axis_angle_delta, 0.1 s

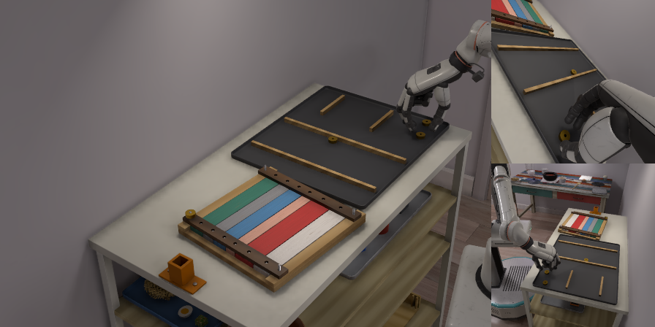R 361 -483 51, 0 1 -100, 99 17 0, 32, tips 21 40 176, 34 93 178, 9 93 178, -14 57 94, -30 55 84. Base. Camera 121 1349 1132, 33 -77 -55, -93 -37 -4

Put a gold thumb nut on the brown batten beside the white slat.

position: 0.1 0.2 -0.1; gripper: 3.3; thumb: 0.0 0.0 0.0; ring: 0.0 0.0 0.0; little: 0.1 0.1 0.0
base: 0.0 0.0 0.0
